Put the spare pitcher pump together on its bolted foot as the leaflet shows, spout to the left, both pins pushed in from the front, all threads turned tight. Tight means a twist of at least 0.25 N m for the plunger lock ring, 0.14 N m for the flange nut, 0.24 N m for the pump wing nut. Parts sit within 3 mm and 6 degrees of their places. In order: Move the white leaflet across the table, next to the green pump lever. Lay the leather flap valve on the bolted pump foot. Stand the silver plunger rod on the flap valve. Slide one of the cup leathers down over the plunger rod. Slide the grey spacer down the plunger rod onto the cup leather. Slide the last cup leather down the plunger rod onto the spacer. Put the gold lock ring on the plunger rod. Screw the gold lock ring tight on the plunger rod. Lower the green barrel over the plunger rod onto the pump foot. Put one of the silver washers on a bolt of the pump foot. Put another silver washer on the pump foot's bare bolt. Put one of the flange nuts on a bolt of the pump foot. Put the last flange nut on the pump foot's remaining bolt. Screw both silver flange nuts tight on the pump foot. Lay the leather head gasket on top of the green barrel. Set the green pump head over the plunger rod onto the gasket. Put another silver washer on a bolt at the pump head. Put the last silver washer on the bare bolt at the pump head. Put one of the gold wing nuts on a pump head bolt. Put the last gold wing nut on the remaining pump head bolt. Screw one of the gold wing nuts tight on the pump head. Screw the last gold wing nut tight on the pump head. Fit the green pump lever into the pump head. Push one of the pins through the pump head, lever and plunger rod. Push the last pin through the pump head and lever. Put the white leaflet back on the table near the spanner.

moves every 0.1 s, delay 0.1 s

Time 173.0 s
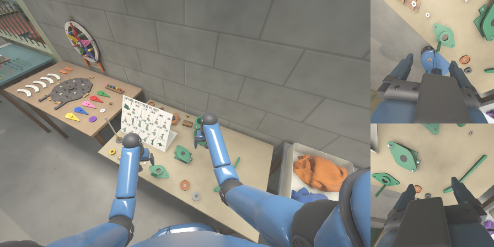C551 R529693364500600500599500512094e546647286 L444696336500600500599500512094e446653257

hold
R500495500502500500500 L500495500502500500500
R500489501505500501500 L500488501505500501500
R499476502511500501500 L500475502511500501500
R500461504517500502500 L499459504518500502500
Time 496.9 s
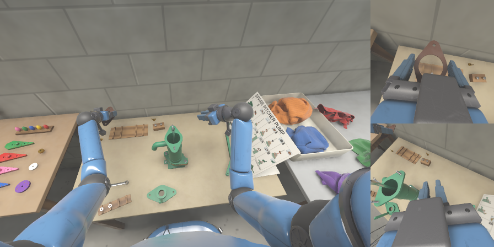C551 R520639374442564550566500575019e554650281 L384668404490565576599500513086e423636287

B496497500
B487492500
B477485500
B467479500
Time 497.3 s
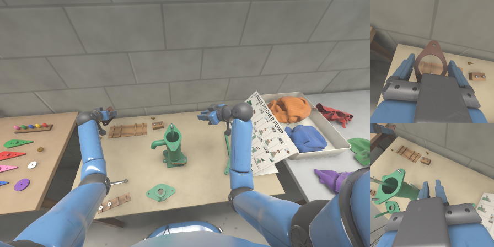C551 R520639374443565550566500575019e554649281 L384669403490565575599499513086e423636287

B460474501
B455471501
B455471500
L500500500 B457473500
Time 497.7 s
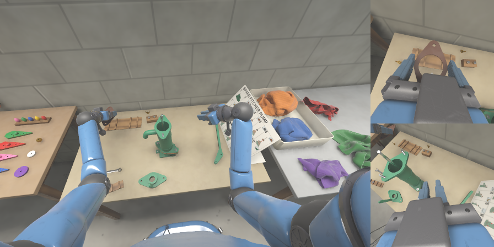C551 R520639375442564550566500575019e551650284 L383667404490565576599500513086e421636290

B462476501
B469480501
B478485500
B488492500
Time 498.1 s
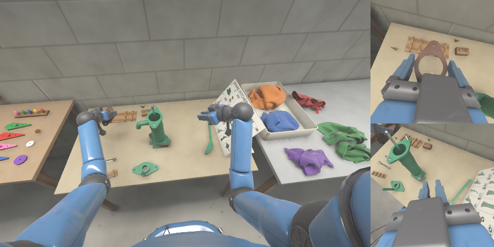C551 R519638375442564551566500575019e553650282 L383667404490564576599500513086e422636288

hold
hold
hold
hold
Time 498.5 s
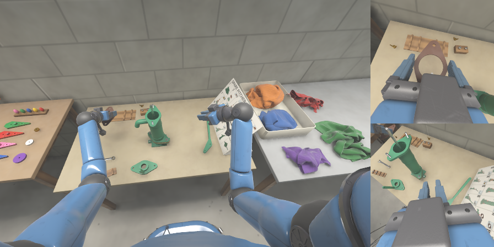C551 R520639374443565550566500575019e554650280 L384668403490565575599500513086e424636286

hold
hold
hold
hold
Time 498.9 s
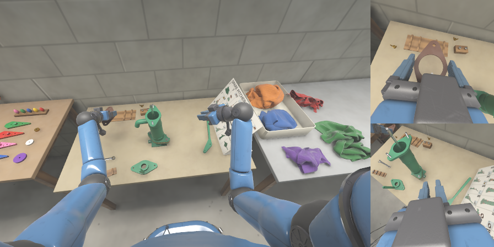C551 R520639375442564550566500575019e553650282 L383667404490565576599500513086e423636287

L500500501
L506493500
L514484498500501500500
L526472496499501500500
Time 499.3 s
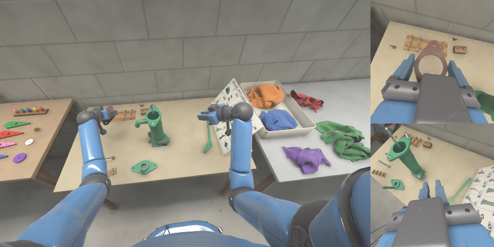C551 R520639374442564550566500575019e554650281 L386665404490565576599500513086e424636287

L535462495499501500500
L541458493499501500500
L545459490
L548460489
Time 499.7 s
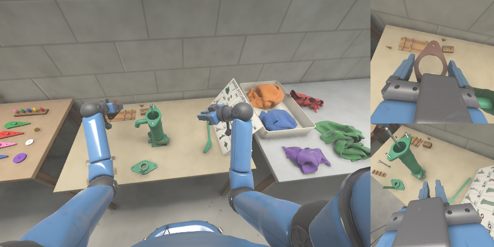C551 R520639374442564550566500575019e554650281 L401649401491566575599500512086e429639286

L550463488499500500500
L552466487
L554469487
L556473486
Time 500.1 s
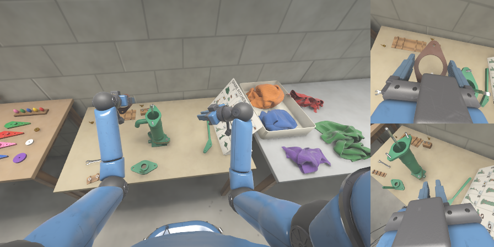C551 R520639374442564550566500575019e554650281 L427631395491566574599500512086e440640287

L556477486
L555483488
L551490490502500500500
L538502492
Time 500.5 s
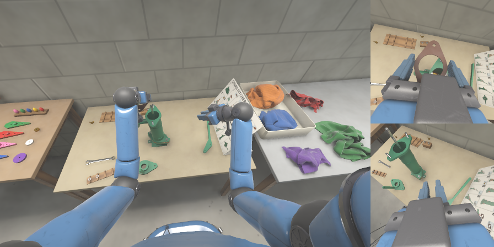C551 R520639374442564550566500575019e554650281 L451624389491565575599500512086e451640287

L523512495501500500500
L510518498
L502522499
L500522500
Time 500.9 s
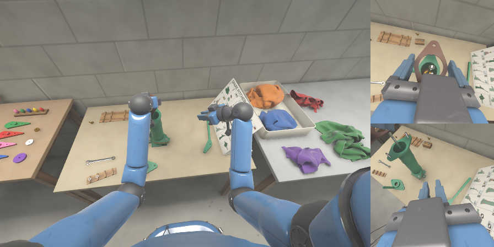C551 R520639374442564550566500575019e554650281 L457631388490565576599500512086e453643282

L500521500
L500517499
L500513499
L500507500
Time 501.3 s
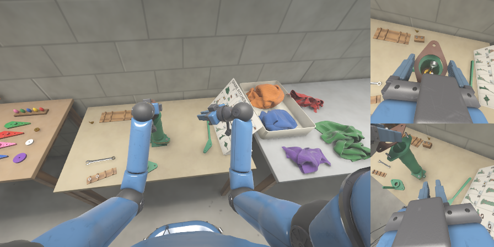C551 R520639374442564550566500575019e554650281 L457639388491565576599500512086e453645277

hold
hold
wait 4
L501502500
L501505500
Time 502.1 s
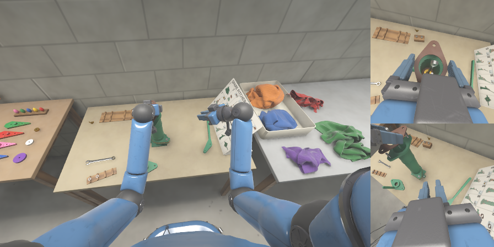C551 R520639374442564550566500575019e554650281 L457640388491565576599500512086e453646277

L501506500
L500506500
L500505500
L500504500
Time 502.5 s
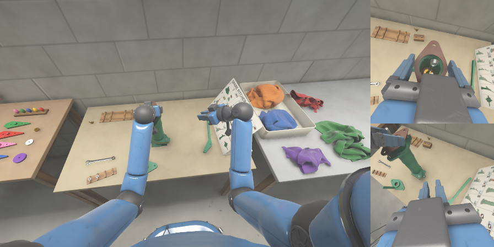C551 R520639374442564550566500575019e554650281 L457642388491565576599500512086e453646276

L500504500
L500503500
L500502500
L500502499
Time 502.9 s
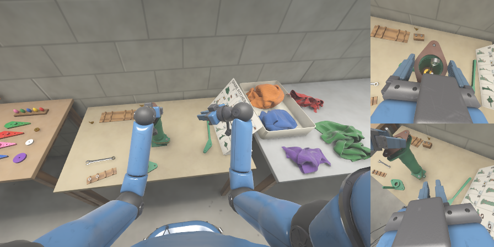C551 R520639374442564550566500575019e554650281 L457644388491565576599500512086e453646275

hold
hold
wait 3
L500501500
L500503500
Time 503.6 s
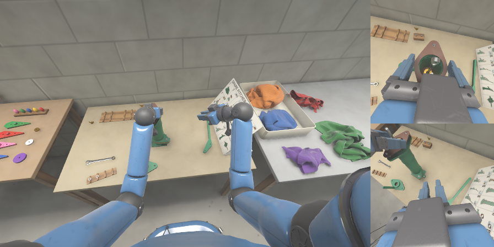C551 R520639374442564550566500575019e554650281 L457645388491565576599500512086e453647275

L500504500
L500505500
L500504500
L500503500
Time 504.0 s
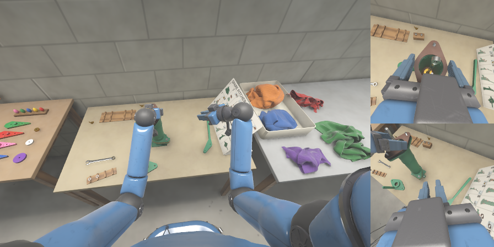C551 R520639374442564550566500575019e554650281 L457647388491565576599500512086e452647274

hold
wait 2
L500500499500500500508
hold
hold
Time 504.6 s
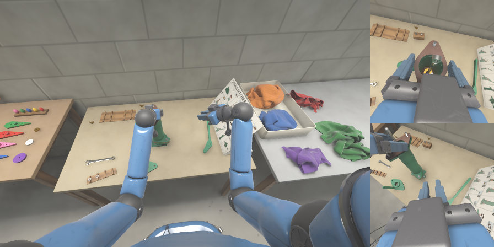C551 R520639374442564550566500575019e554650281 L457648388491565576599500512086e452647274

hold
hold
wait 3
R493505499498501499500 L501494494
R485513497495503498500 L502489488
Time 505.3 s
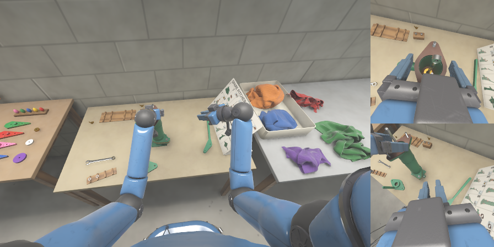C551 R520639374442564550566500575019e554650281 L457648388491565576599500512094e452647274

R472523493491505497500 L502486483
R462531491488506496500 L500484480
R456536489486508494500 L488484480499501499500
R455538487485509493500 L474487482498503499500
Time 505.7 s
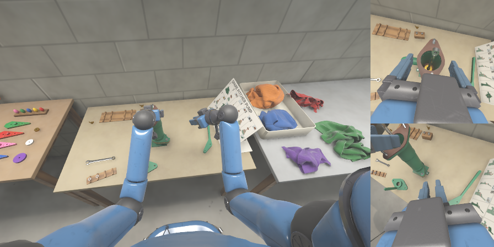C551 R508649372449573545571506570019e549650280 L458642381491564576599500512094e452648271

R454537486486510492500 L459492484497505499500
R453536486486511492519 L447496486497506498500
R453535485487512492500 L443497485497507499500
R454535482488512492539 L443496483497508500500
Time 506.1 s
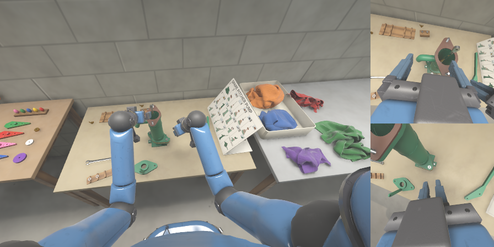C551 R485668365467589532584512554020e536648281 L438638373499568574600498504094e442649269

R456534480490511492500 L444497481498509501500
R456533479491511492529 L445499480499509501500
R455531476492512493500 L445501480500509501500
R455528474494513494500 L445503480501509500500
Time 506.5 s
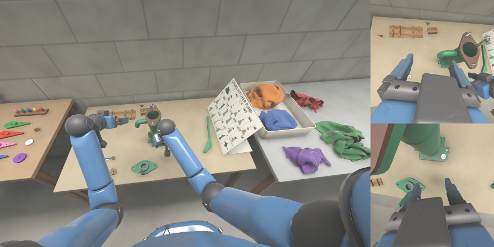C551 R465683356484596523593507536071e523643283 L413637364508569571599499489094e431649267

R455524473495512495500 L447504480501509499500
R457521472496511496500 L450504481502509500500
R466520476498509497500 L458503483504508500500
R476519481499507498500 L468502486504507500500
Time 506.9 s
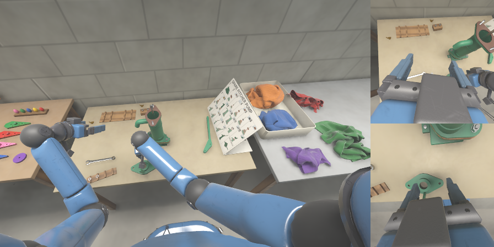C551 R446694344496598518598501518071e509636283 L390639355519567572597499475094e420647265

R487516489499504500500 L479500490503505500500
R495511496 L488500494502502500500
R500506499 L495500498
R501501500500500500500 L500499500500500500500
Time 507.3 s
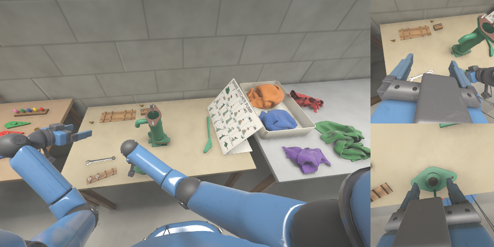C551 R440701340498599517599500513071e506634283 L382639352524564573595500469094e417646264

hold
hold
hold
R500508501
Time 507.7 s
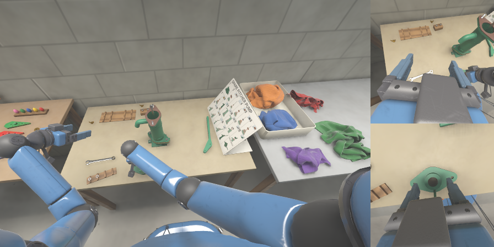C551 R440701340498599517599500513071e506634283 L382639352524564573595500469094e417646264

R500516502 L500500500
R501518502
R500517502
R500514501
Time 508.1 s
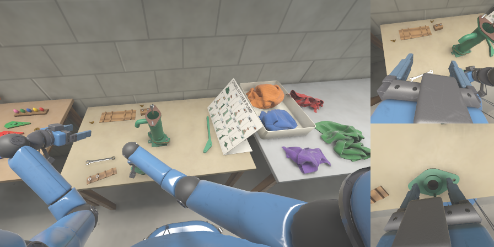C551 R441708341498599517599500513071e504632285 L381639352524564573595500469094e416646264

R500509500
R500504500
hold
hold
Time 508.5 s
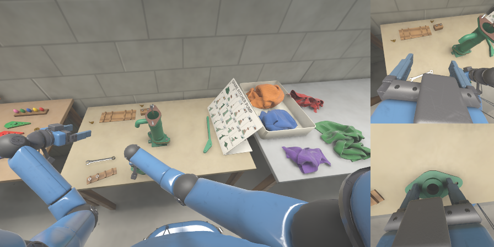C551 R441711341498599517599500513071e504631286 L381639352524564573595500469094e417646264

R500500500500500500460
R500500500500500500460
R500499500500500500460
R500500500500500500460
R500500500500500500460
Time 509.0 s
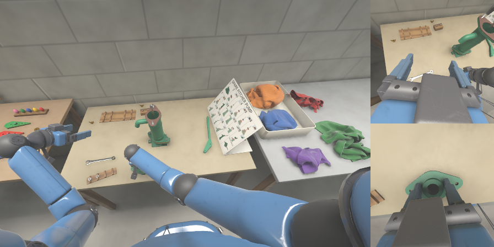C551 R440711341498599517599500513054e504631286 L381639352524564573595500469094e416646264

R500500500500500500490
R500500500500500500490
R500500500500500500490
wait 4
R500497500
R500493500
